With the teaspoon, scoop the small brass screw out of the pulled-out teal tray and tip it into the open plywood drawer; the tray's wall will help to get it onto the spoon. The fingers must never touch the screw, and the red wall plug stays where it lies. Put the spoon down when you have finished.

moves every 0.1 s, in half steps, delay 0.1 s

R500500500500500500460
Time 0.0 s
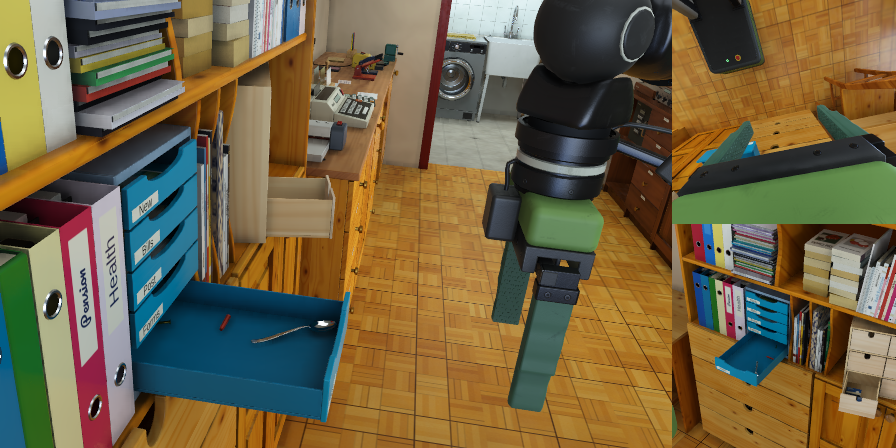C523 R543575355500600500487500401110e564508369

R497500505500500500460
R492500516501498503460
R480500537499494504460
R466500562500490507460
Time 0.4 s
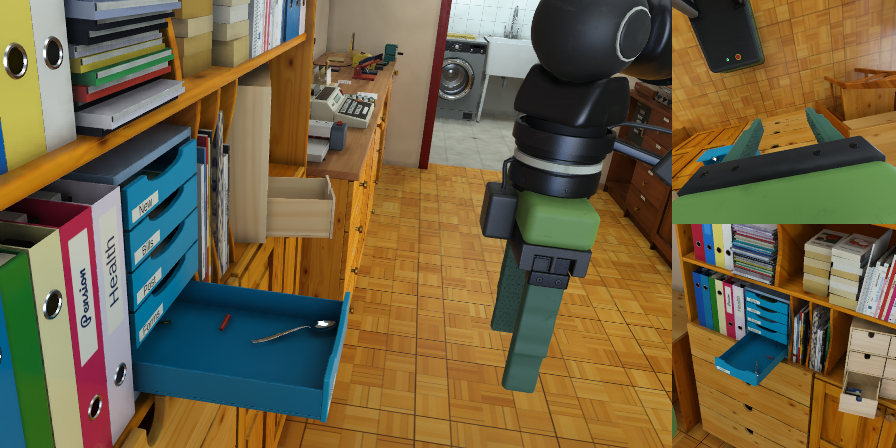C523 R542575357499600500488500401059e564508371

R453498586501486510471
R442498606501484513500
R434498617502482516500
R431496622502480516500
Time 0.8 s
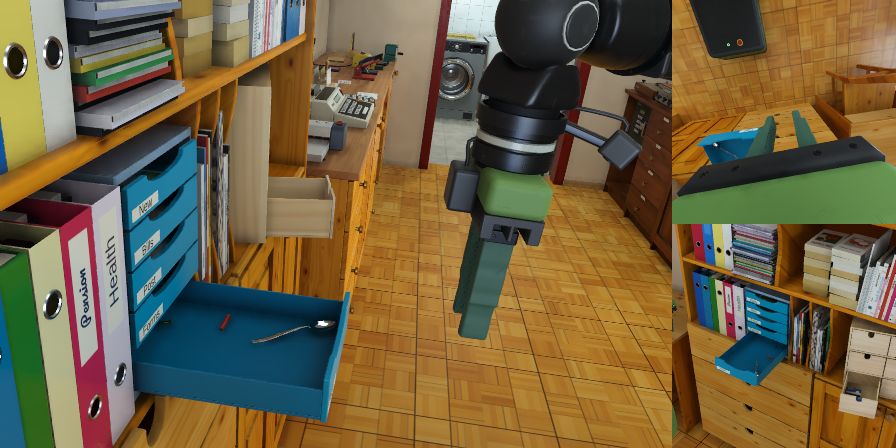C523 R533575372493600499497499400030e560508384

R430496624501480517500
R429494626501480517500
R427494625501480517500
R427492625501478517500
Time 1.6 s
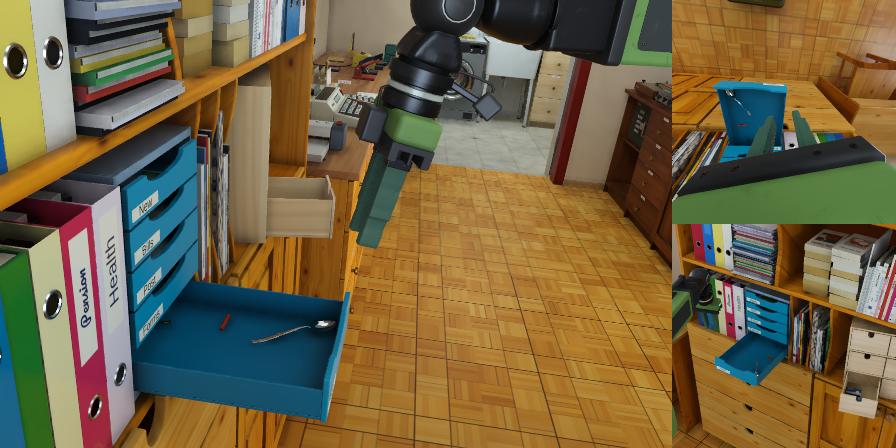C523 R510573411475597494521499402030e551508419

R427486622497478519500
R428486620497478519500
R432484613497480519500
R438486605496480517500
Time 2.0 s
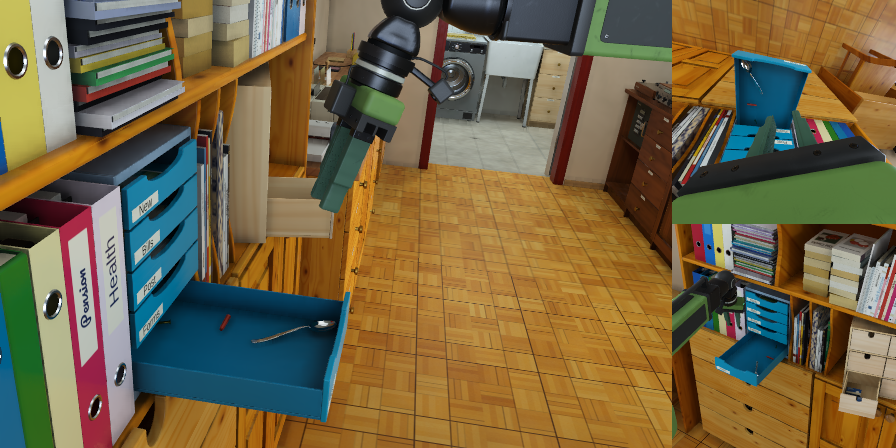C523 R498570431467593488533499406030e545508439

R451486585496484514500
R464490562498488511500
R477494538
hold
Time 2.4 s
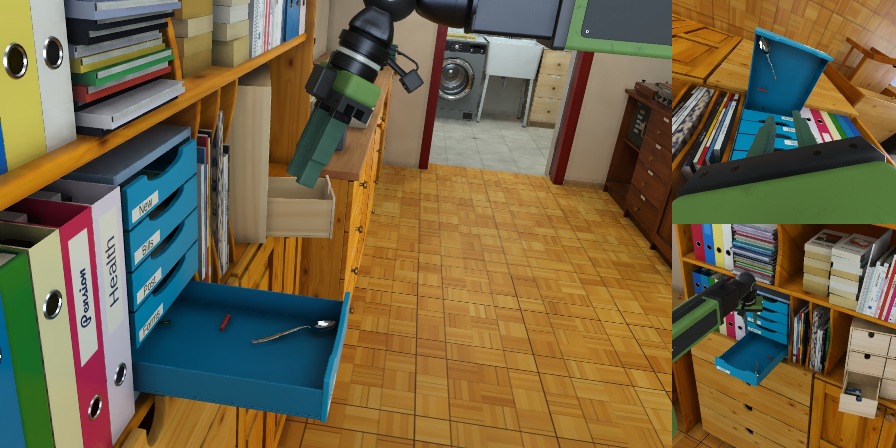C523 R491569442462591483540500408030e541508451

hold
hold
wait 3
R500504500
R500514500e501514503
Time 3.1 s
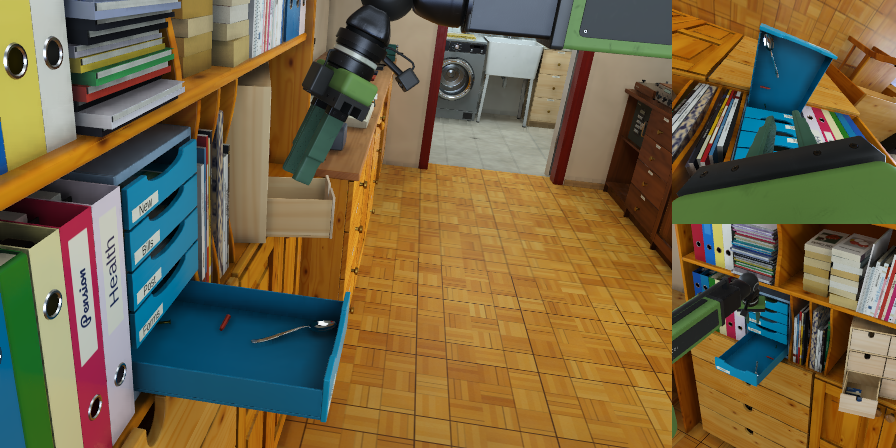C523 R491569443461591483540500409030e541508451

R500526500e501528503
R500540500e501540503
R500552500e497550501
R500564500e494556501
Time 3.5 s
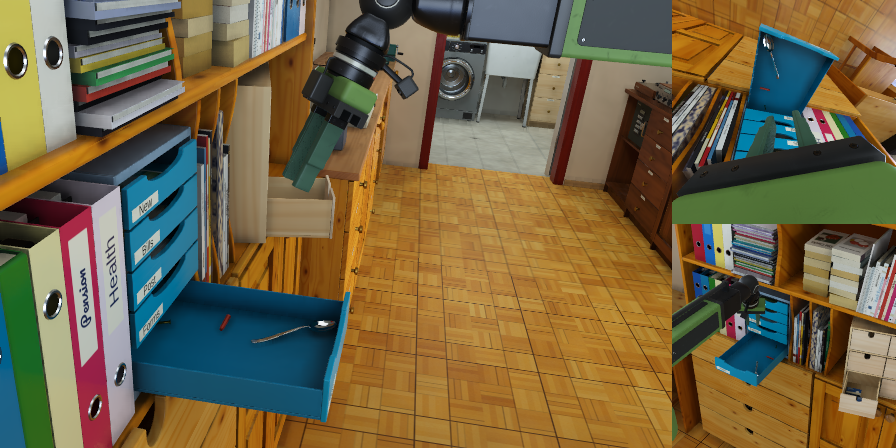C523 R491573443461591483540500409030e541513452

R500574500e489560498
R500570500e493560500
R500570500e494560501
R500570500e496560499
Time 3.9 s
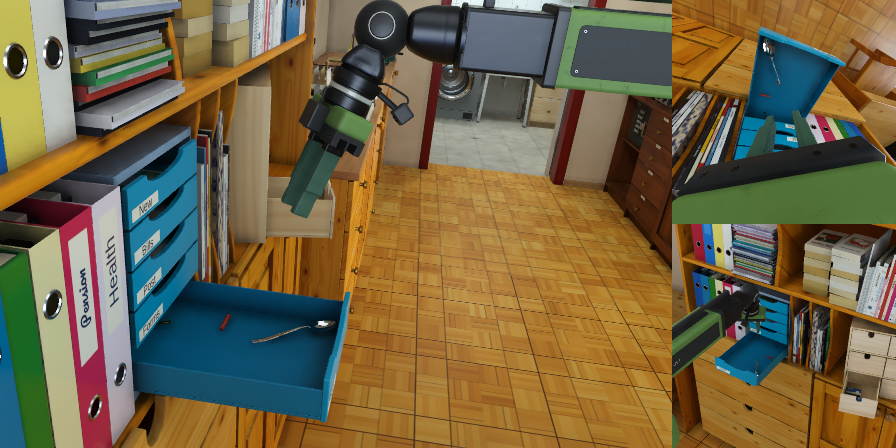C523 R491583443463591484540500409030e540523451

R500570500e497560501
R500570500e497560501
R500568500e499560502
R500568500e499560502
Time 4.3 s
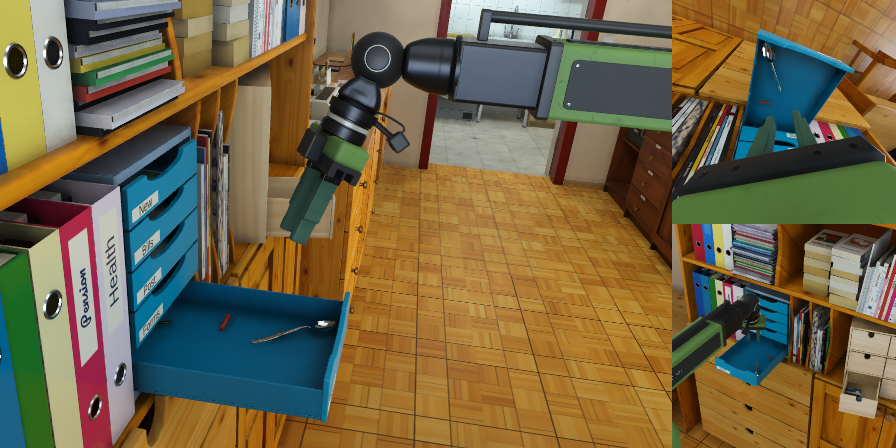C523 R491593443463591484540500409030e540533451

R500568500e499560502
R500570500e497560501
R500570500e497560501
R500568500e499560502
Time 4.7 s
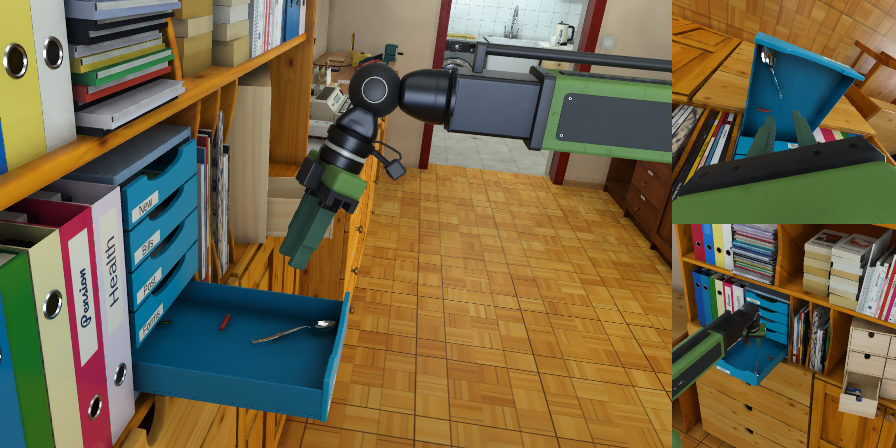C523 R491603443463591484540500409030e540543451

R500568500e499560502
R500568500e499560502
R500568500e497560501
R500570500e497560501
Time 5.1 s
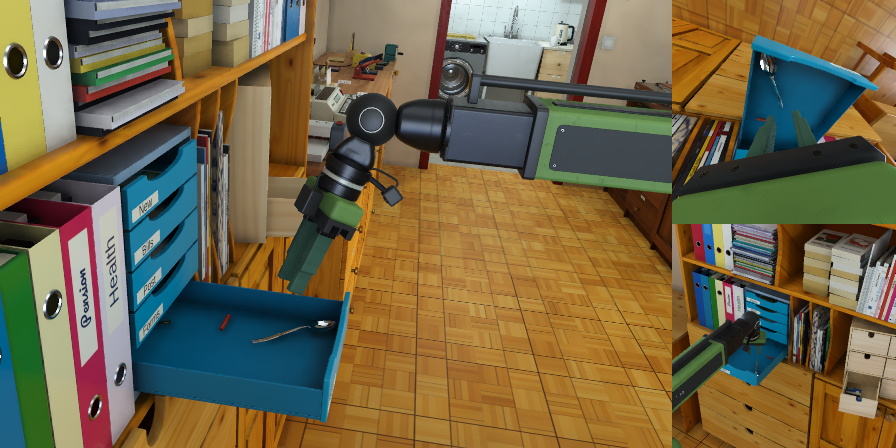C523 R491613443463591484540500409030e540553451

R500568500e497560501
R498564499e499560502
R498558499e505560503
R499548502e507552504
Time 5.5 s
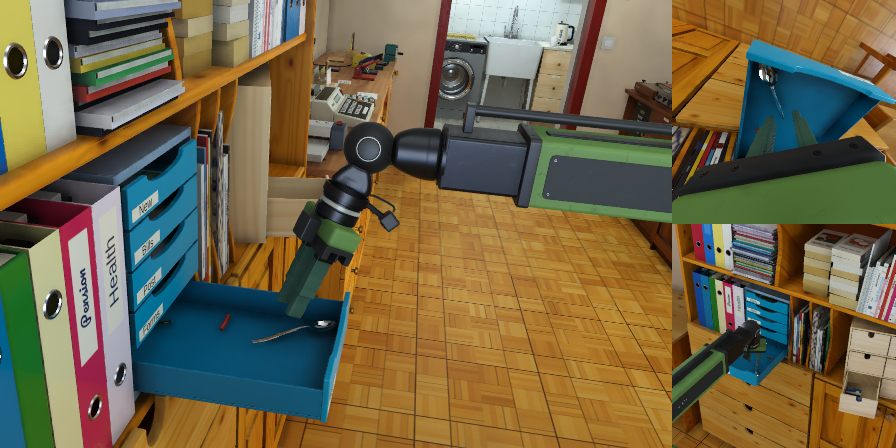C523 R491623443462591484540500409030e541563451

R499532502e505536503
R499516502e502518504
R500506500
hold
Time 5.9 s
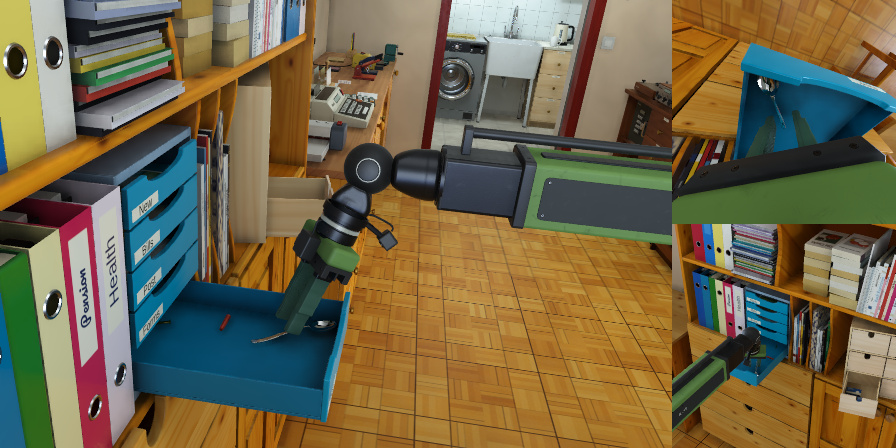C523 R490628443461591483540500409030e541568452

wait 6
R498500503
R496500507500498500500
R494500508
R496500509
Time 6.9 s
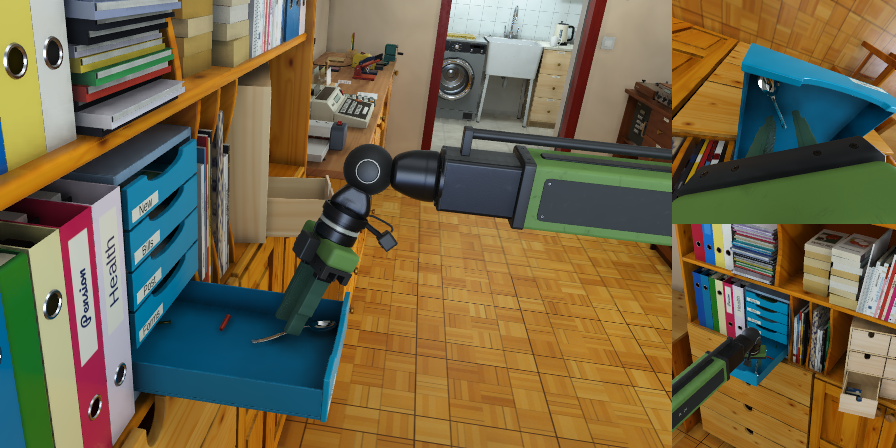C523 R490628444462591483541500409030e541568452

hold
hold
R499500502
hold
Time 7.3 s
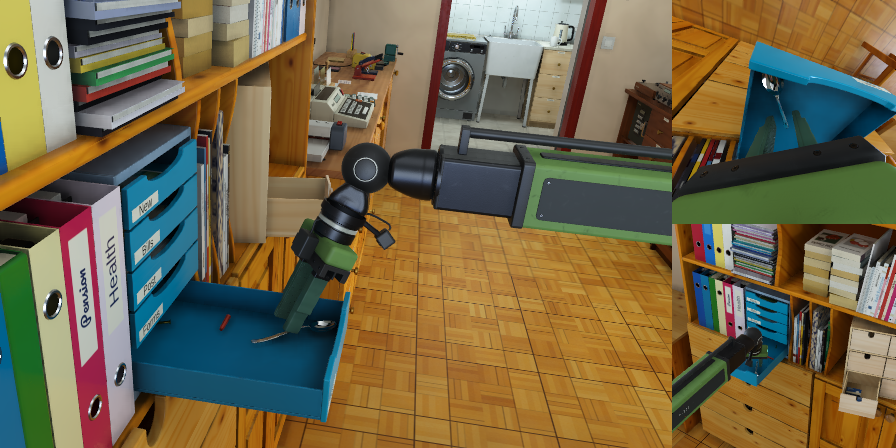C523 R490628445462591483541500409030e540568453

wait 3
R500502500
R500504500
R500508500
R500508500
R500510500
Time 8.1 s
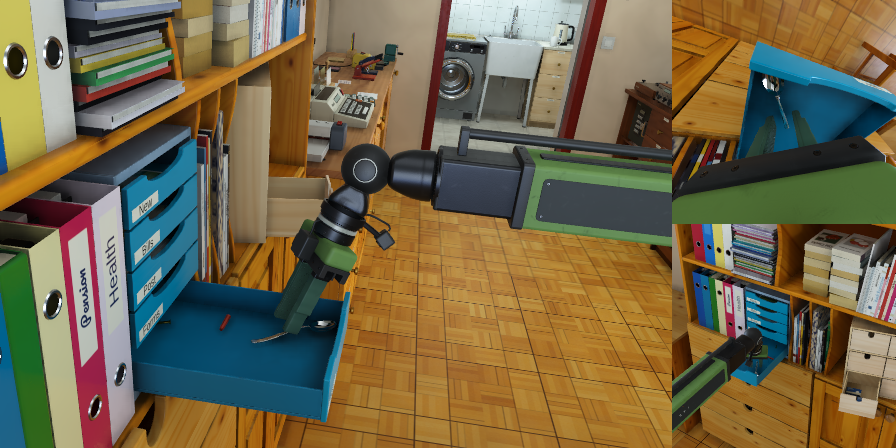C523 R490629445462591483541500409030e540569453

R500510500
R500512500
R500512500
R500514500e501514503
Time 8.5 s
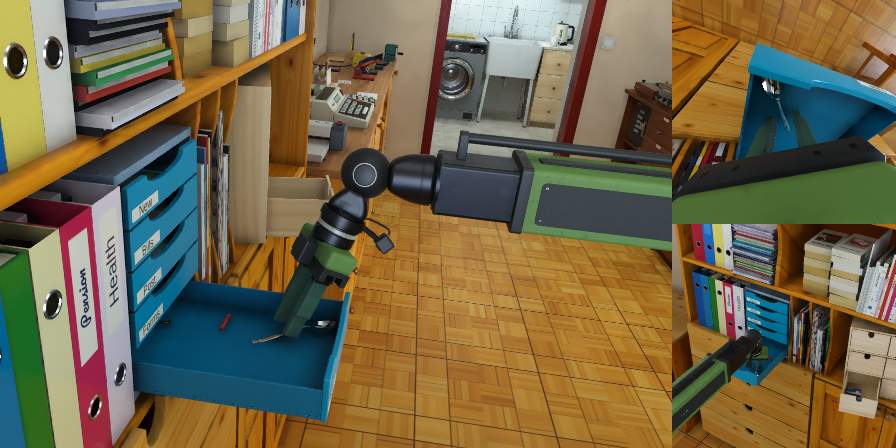C523 R490631445462591483541500409030e540570453

R500514500e501514503
R500514500e501514503
R500512500e499512502
R500510500e499512502
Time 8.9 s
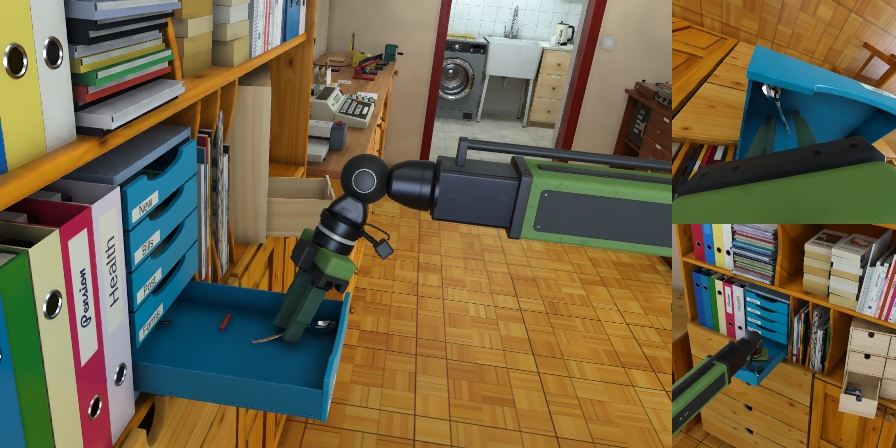C523 R490633445462591483541500409030e540573453

R498510499e499510502
R500500500e500498500
hold
hold
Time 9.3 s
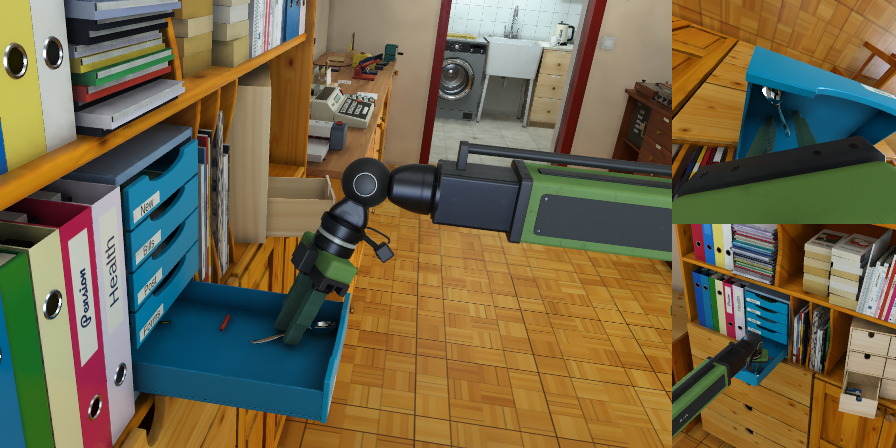C523 R490634445461590483541500409029e540573453

hold
hold
R498500499500500500497
hold
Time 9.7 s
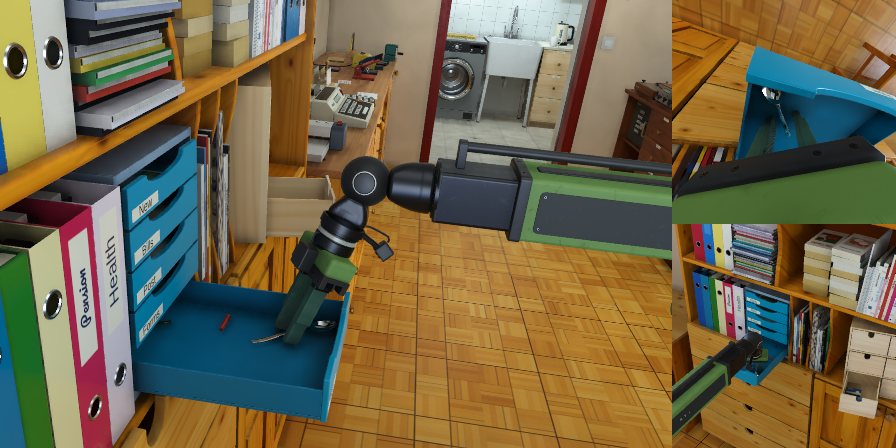C523 R490633445462591483541500409027e540573453

R499500502500500500497
hold
R499500502500500500497
hold
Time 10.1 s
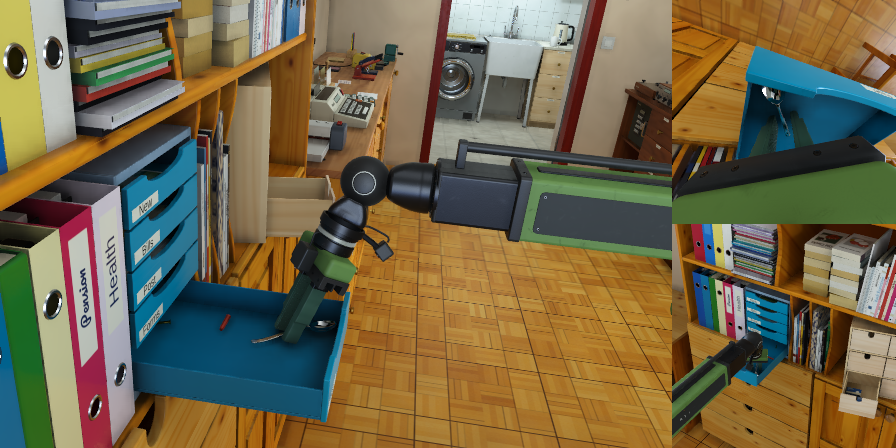C523 R490633445462591483541500409021e540573453

R500500500500500500497
hold
R500500500500500500497
hold
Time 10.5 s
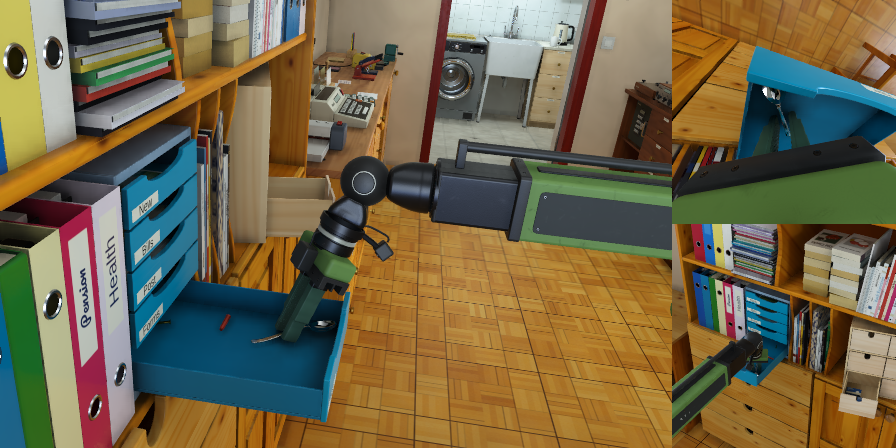C523 R490633445462591483541500409015e540573453

R500500500500500500497
hold
R498500499500500500497
hold
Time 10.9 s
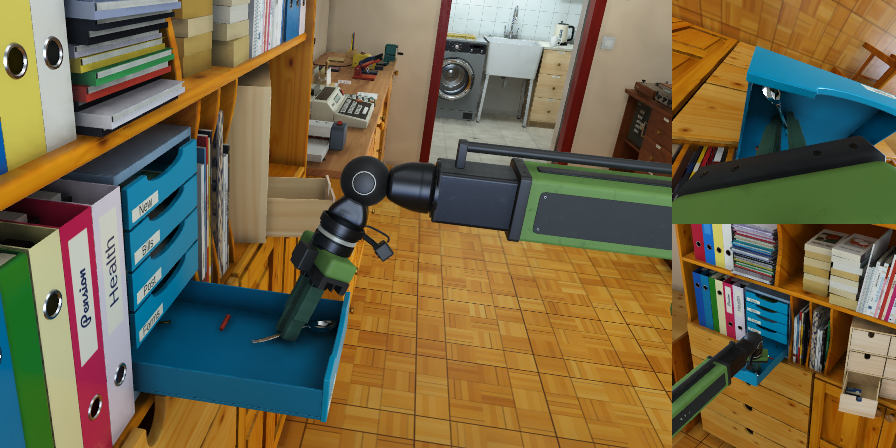C523 R490633445462591483541500409008e540573453

R500500500500500500497
R500500500
hold
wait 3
R496498499499506502500
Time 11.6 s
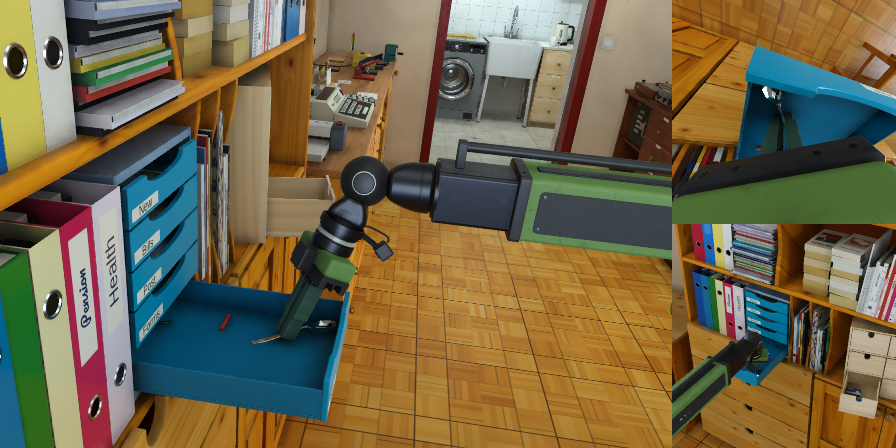C523 R490633445462591483541500409006e540573453

R494496498499516504500
R488492497497532508500
R484490495496548509500
R480488494498566511500
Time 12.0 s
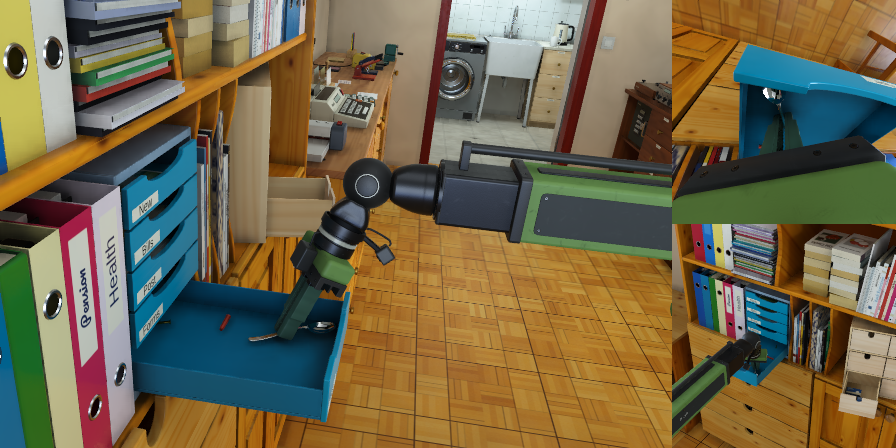C523 R488633444457589488527500404006e542573450

R479488491498578511500
R482488491499586512500
R485488490501588510500
R489490491501590510500
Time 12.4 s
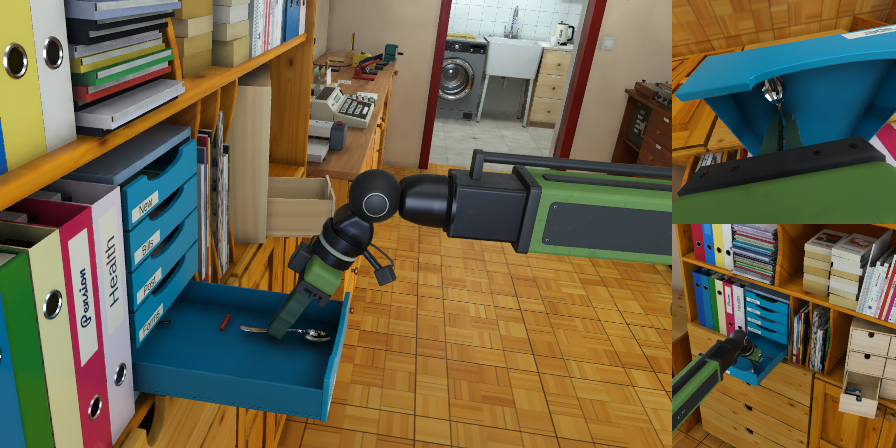C523 R485631443451587509483500402006e543573437

R494492491500590507500
R497494493501592506500
R500496493499594504500
R503496492501594503500
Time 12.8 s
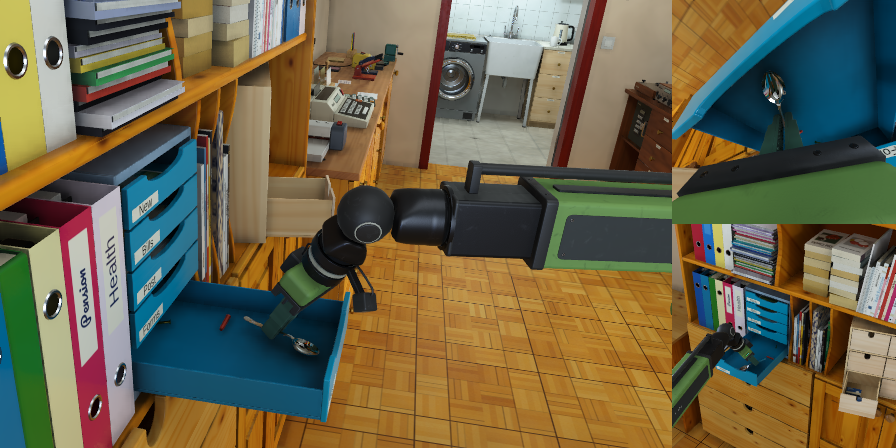C523 R485630442459585532437499422006e537573423

R506498492501592503500
R508500491499592502500
R509502489497590501500
R511504491496590499500
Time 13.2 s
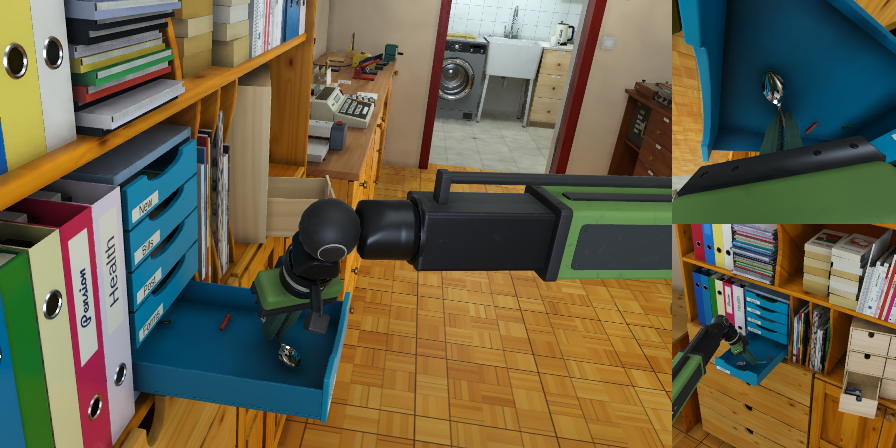C523 R486630440479585548407498463006e524573413

R511506491494590501500
R512508489493592500500
R512510489492590502500
R509510489492584502500
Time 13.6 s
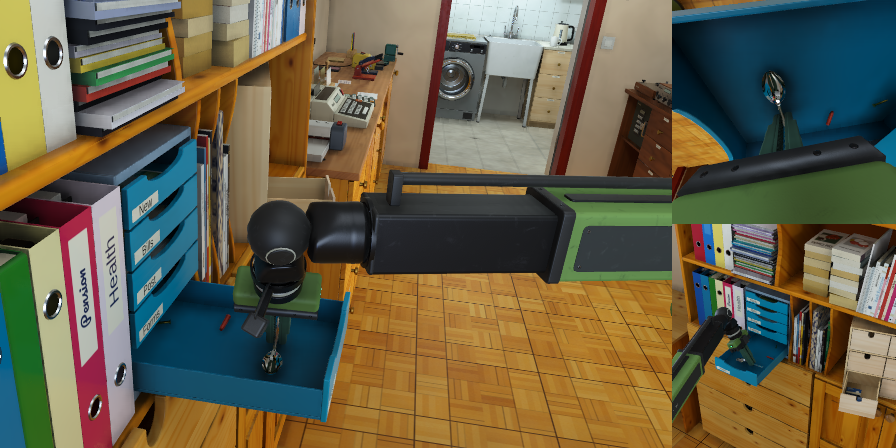C523 R488631439504587549401497513006e510573410

R508510491491574503500
R506508494492556504500
R505508496493538503500
R504504498496520502500
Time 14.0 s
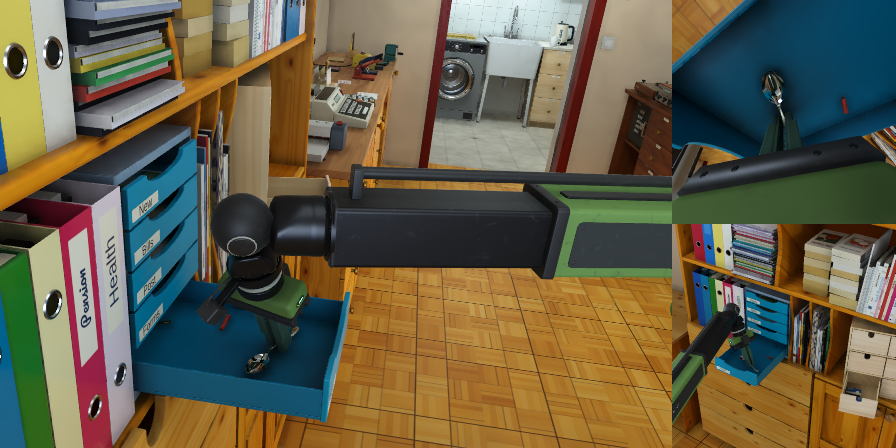C523 R489633438518589541412496547006e502573414

R501502498497510501520
hold
hold
hold
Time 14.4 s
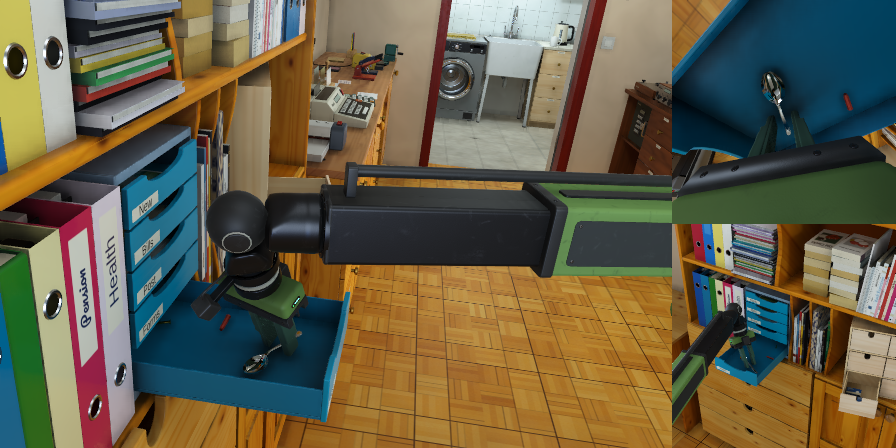C523 R489633437520590539414497551026e501573415

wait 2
R500496500
R500482500e503482499
R500468500e503468499
R500458500e502458501
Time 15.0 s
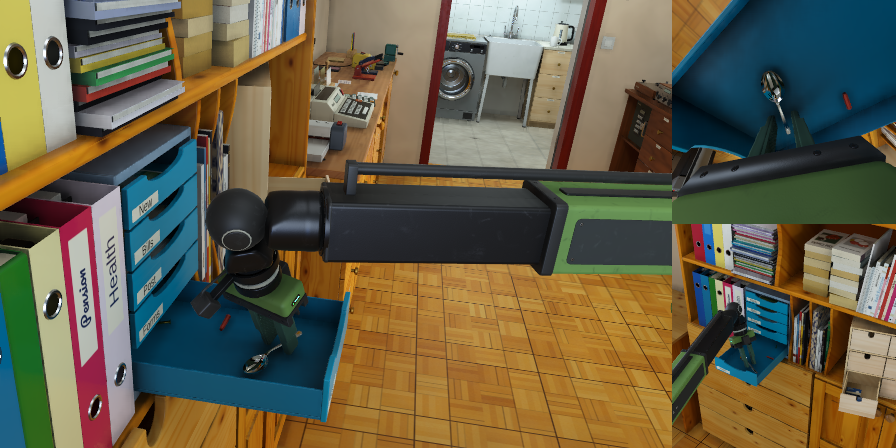C523 R489631437520590539414497551026e501571415

R500462500e502462501
hold
hold
hold
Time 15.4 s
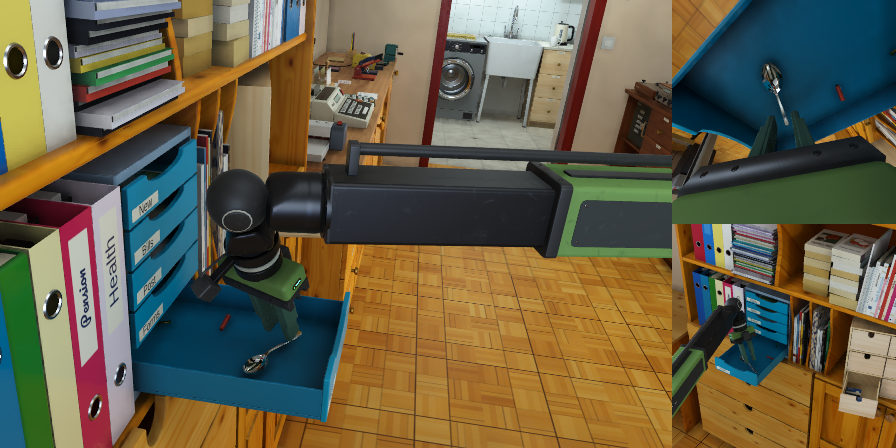C523 R489626437519590539414497551026e501566415

hold
R500506500495500504504
R500512500488500507500
R502524501474500514500
R500532500461500522500
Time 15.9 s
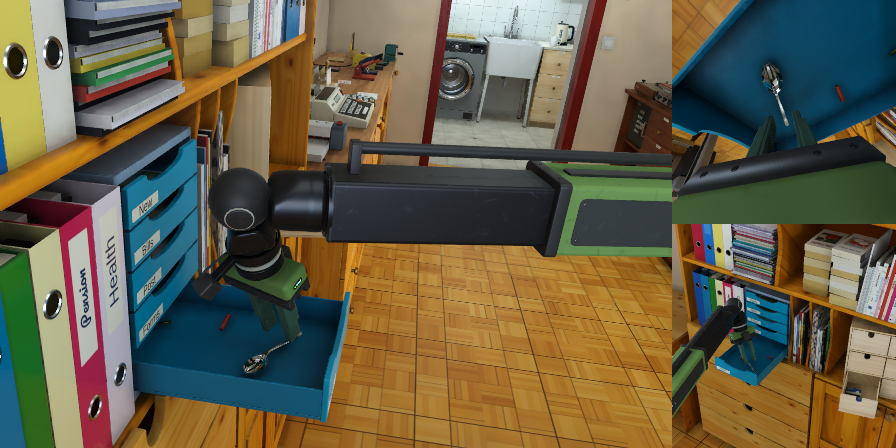C523 R489627437518592536414497551030e503566418

R499534497448498528500
R496526495439498534500
R494512491434498538500
R494494491431500539500
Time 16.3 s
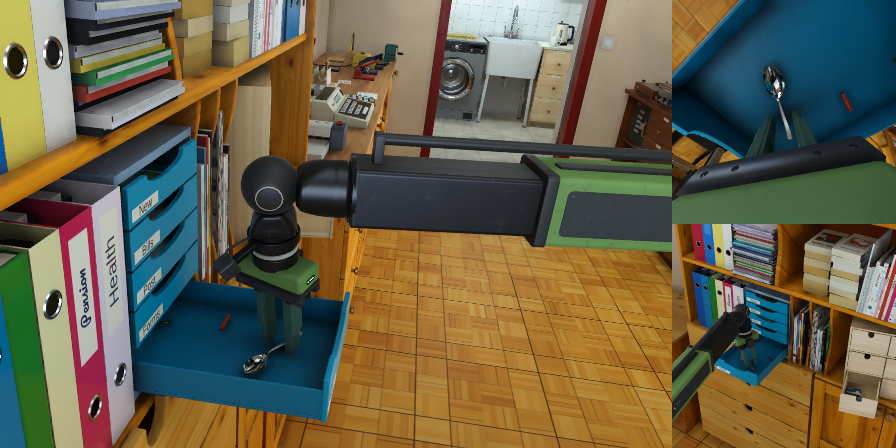C523 R489633437503600508414498551030e514566435

R496476492435500536500
R496466495443500532500
R497466498456500526500
R498470499469500518500
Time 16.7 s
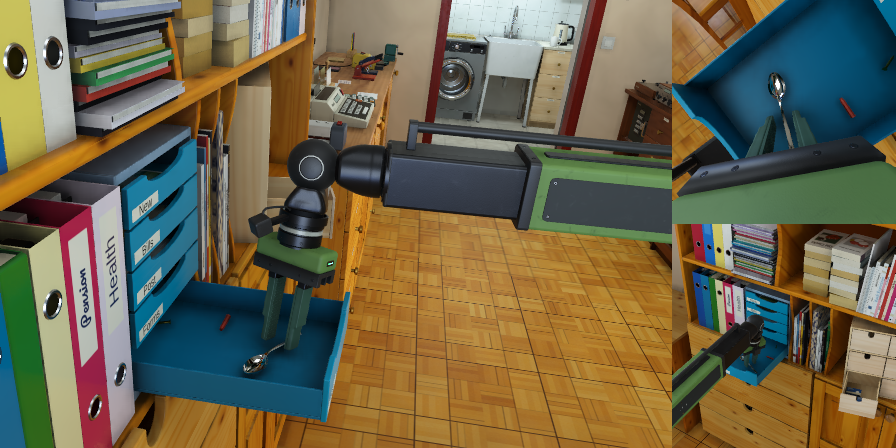C523 R488630436484595474414500551030e525566452

hold
hold
R500496500
hold
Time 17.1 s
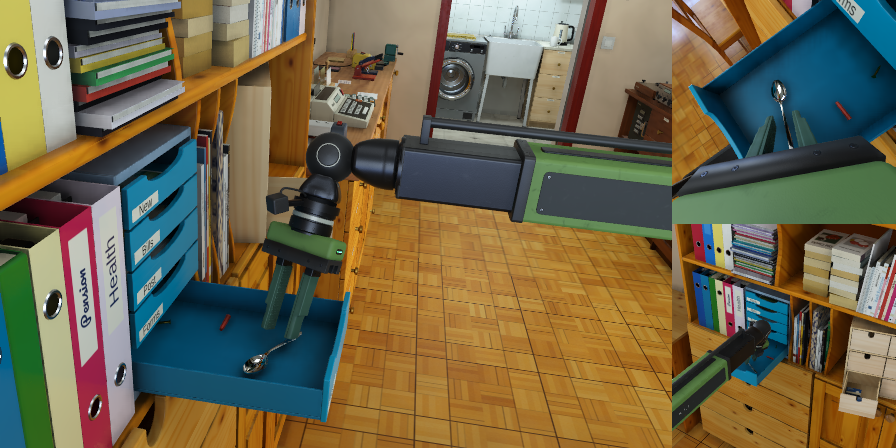C523 R488627436479591464414500551030e527566456

hold
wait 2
R500510500e502512501
R500524500e502526501
R500538500e502540501
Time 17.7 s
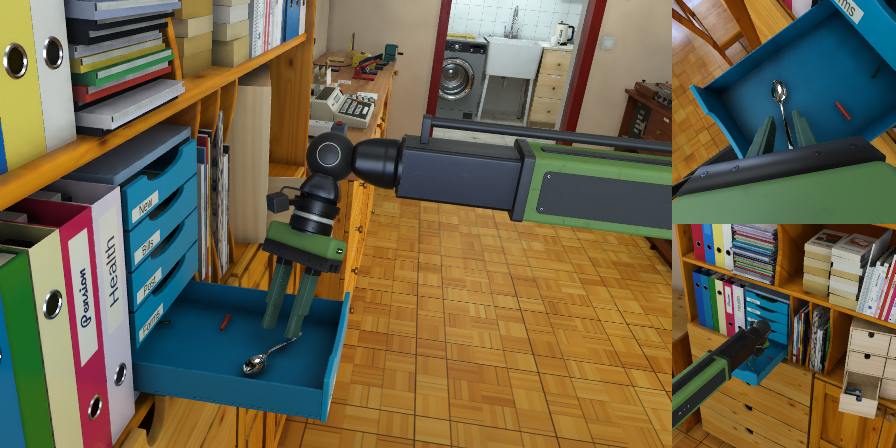C523 R488627436479591464414500551030e527567456

R500542500e502542501
R500532500e502532501
hold
hold
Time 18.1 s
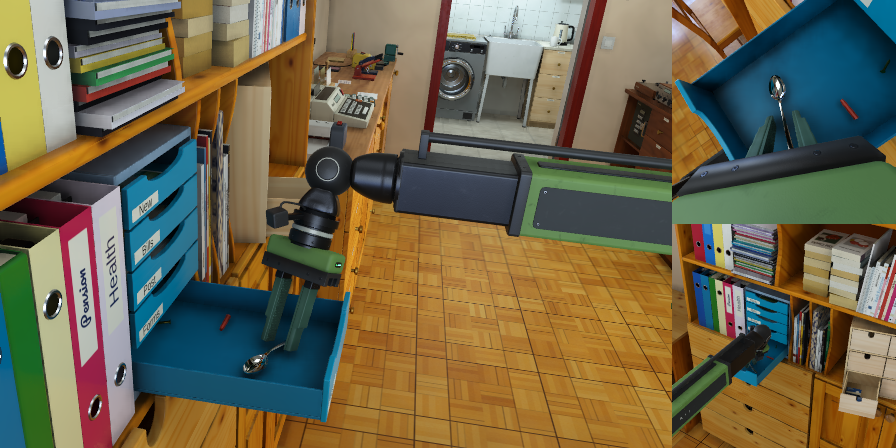C523 R488633436479591464414500551030e527572456

hold
hold
R500500500499500502497
hold
R500500500500500500497
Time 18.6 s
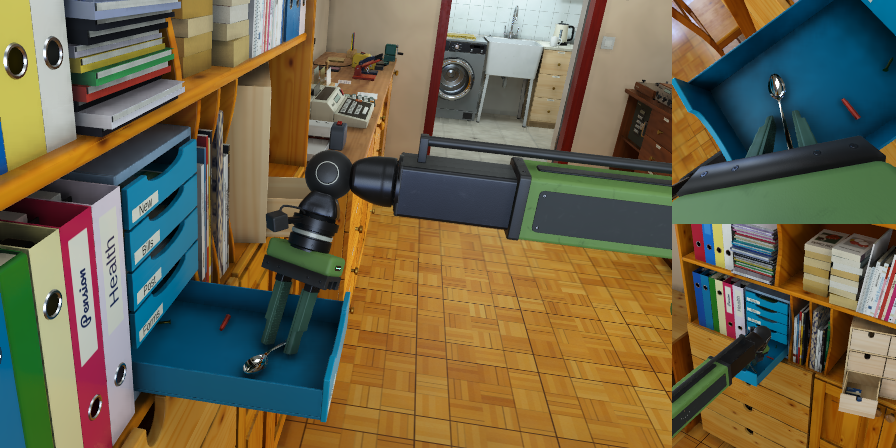C523 R488633436478591464414500551027e528573457

hold
R498500499500500500497
hold
R497500501500500500497
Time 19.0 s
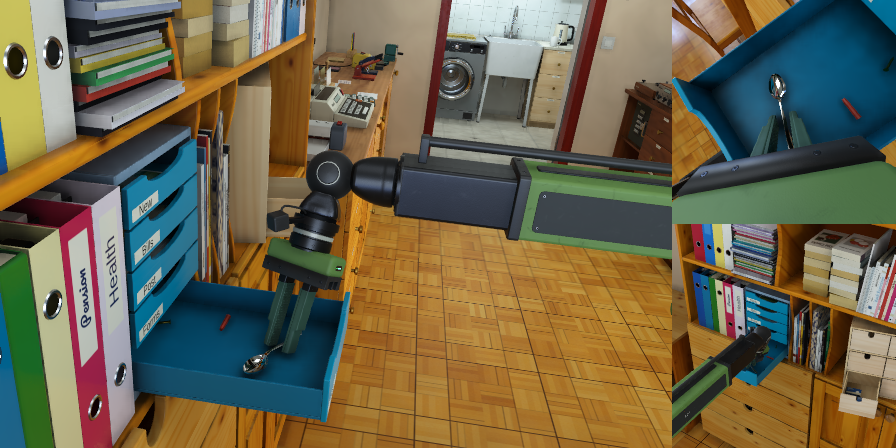C523 R488633436478591464414500551021e527573457

hold
R499500502500500500497
hold
R500500500500500500497
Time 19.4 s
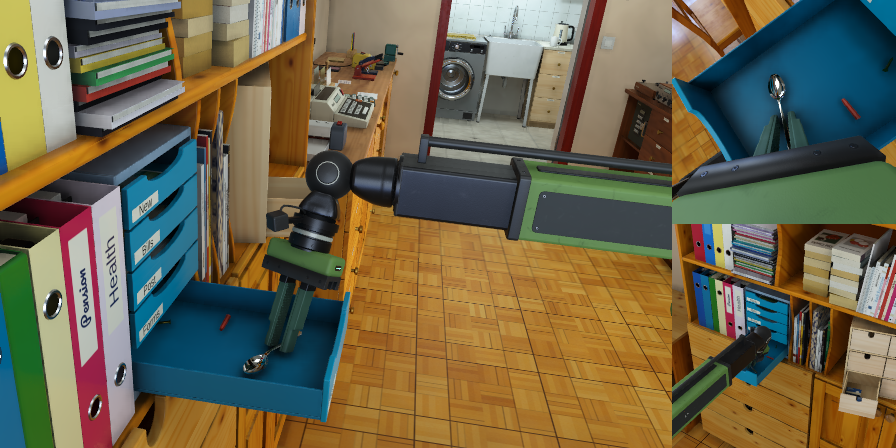C523 R488633436478591463414500551016e527573457

hold
R500500500500500500497
hold
R500500500500500500497
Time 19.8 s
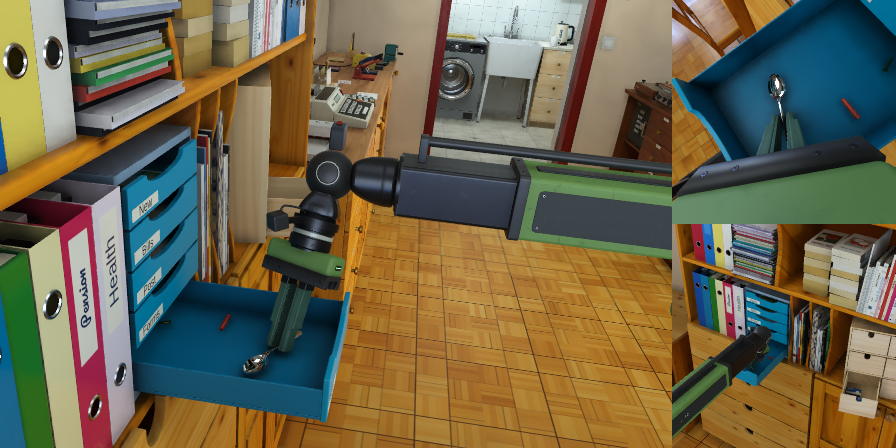C523 R488633436478591463414500551010e527573457

hold
hold
hold
R498500499500500500497
hold
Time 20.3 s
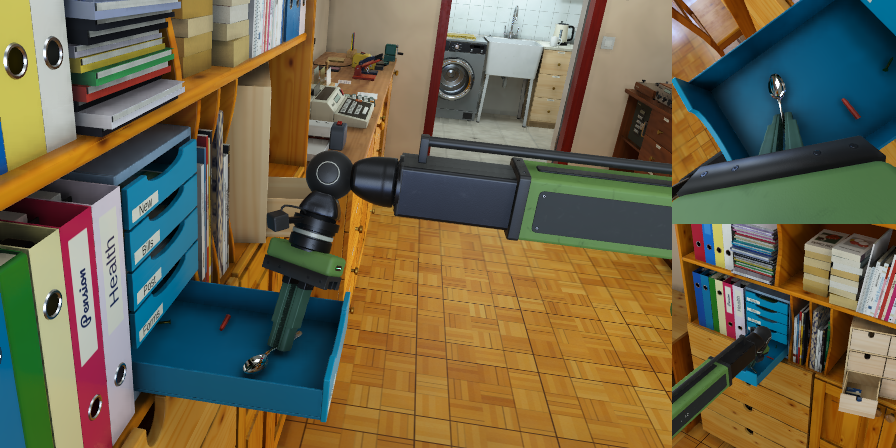C523 R488633436478591463414500551006e527573457

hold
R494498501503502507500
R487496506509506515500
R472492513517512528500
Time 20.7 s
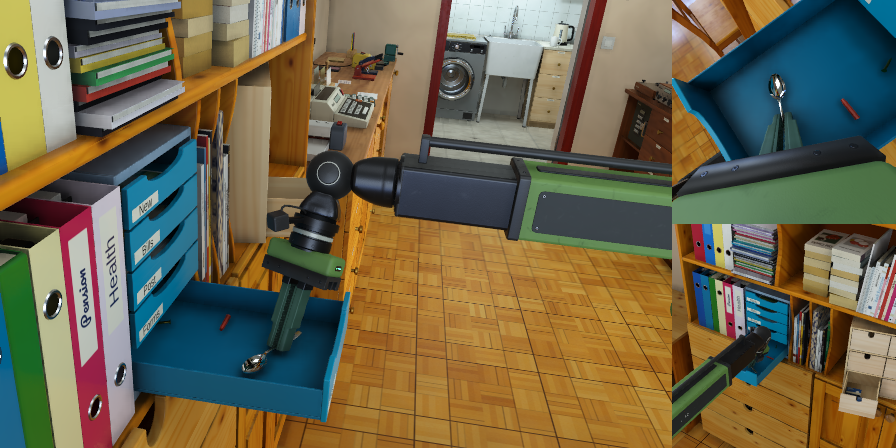C523 R487633436475590465414497552006e529573456

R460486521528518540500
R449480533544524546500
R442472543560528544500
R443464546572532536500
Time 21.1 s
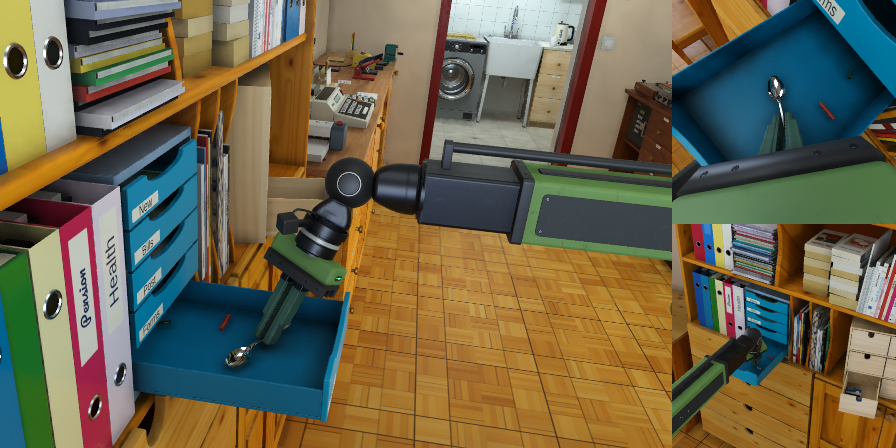C523 R480631441453588488425468557007e537573447

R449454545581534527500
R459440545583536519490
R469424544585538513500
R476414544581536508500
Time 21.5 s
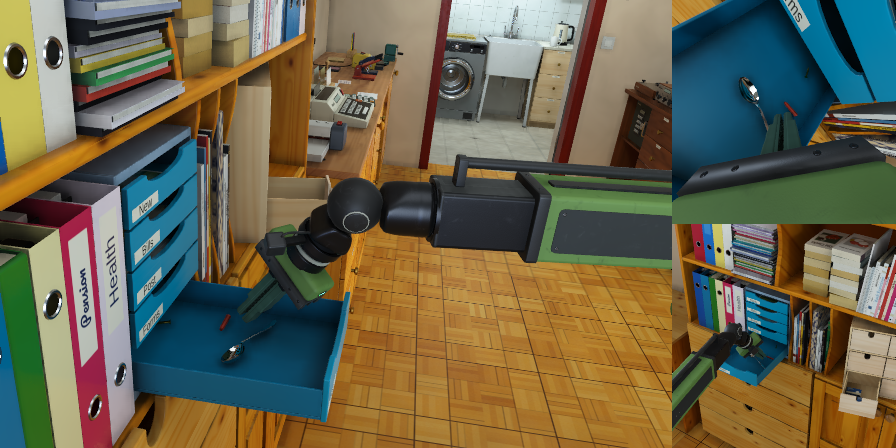C523 R473624448445576534440436548000e535573427

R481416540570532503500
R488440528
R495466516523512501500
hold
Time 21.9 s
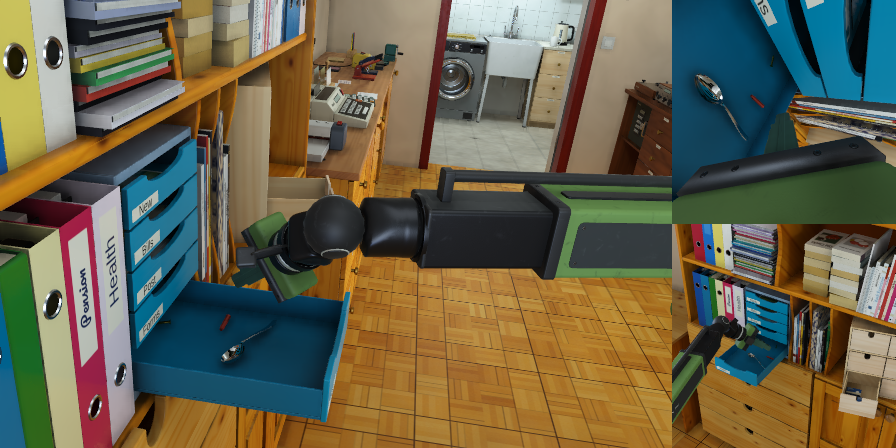C523 R471614453451562562447423535000e529573416

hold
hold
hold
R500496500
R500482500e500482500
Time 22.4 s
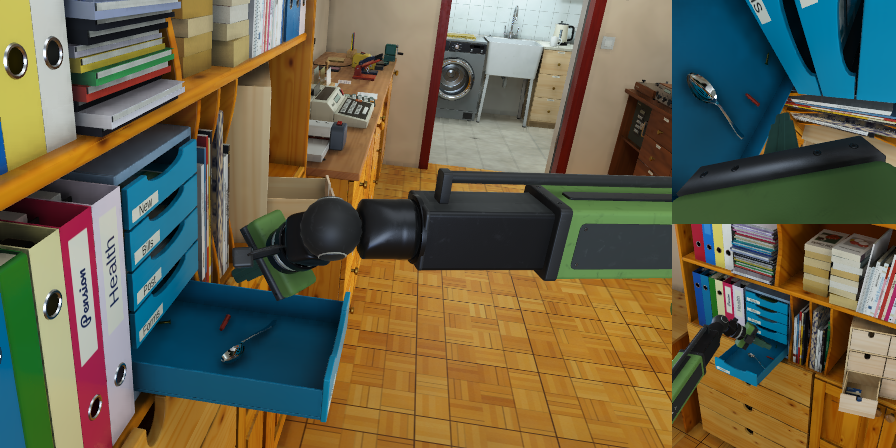C523 R471613453451560563447422534000e528573415

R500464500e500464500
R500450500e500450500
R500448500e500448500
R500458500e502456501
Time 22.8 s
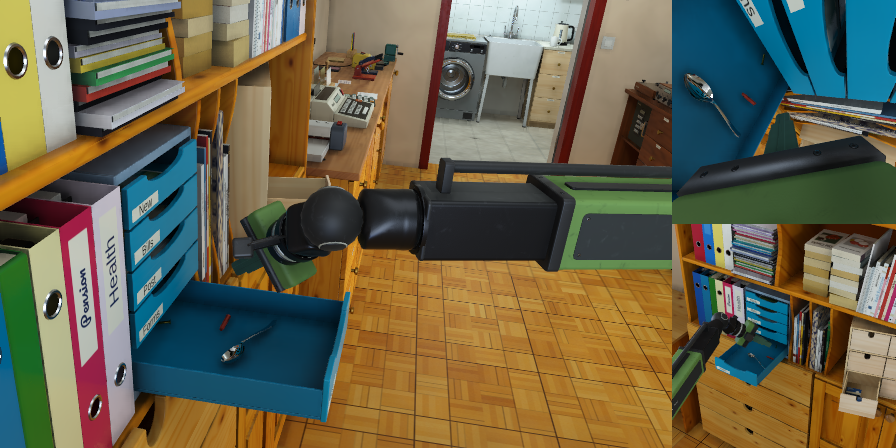C523 R471608453451560563447422534000e528566415

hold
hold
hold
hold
